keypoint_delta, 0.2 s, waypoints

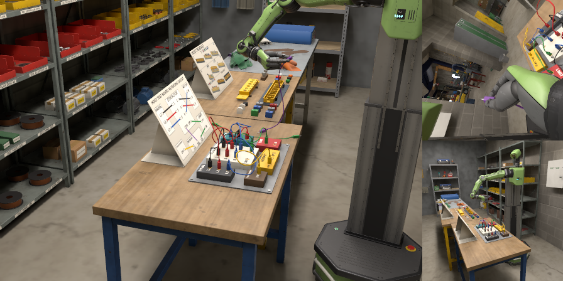R 333 508 2078, 97 -5 -22, -19 35 -92, 1, tips 17 35 125, 16 57 126, 7 45 63, -10 43 56. Base. Camera 1676, 0 40 92, 100 -1 0

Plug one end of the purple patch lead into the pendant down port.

R524523469493549478491539486t503526490i505475489m500500500r500500500 B500500500
